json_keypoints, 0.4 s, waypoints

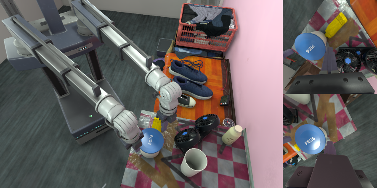R 806 55 192, 8 10 -99, 11 -99 -9, 0. L 790 209 192, 10 -8 -99, -10 99 -9, 0. Camera 1034 -57 912, -52 31 -80, 53 85 -1
{"right": {"points": [796.8, 43.1, 311.6, 804.9, 64.6, 193.4, 807.1, 44.8, 191.6]}, "left": {"points": [778.2, 218.0, 311.5, 788.9, 218.7, 191.6, 790.8, 198.9, 193.3]}}

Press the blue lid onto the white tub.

{"right": {"points": [797.1, 43.1, 397.7, 805.2, 64.7, 279.5, 807.4, 44.7, 277.7]}, "left": {"points": [778.4, 217.6, 397.7, 789.1, 218.3, 277.7, 791.1, 198.5, 279.5]}}
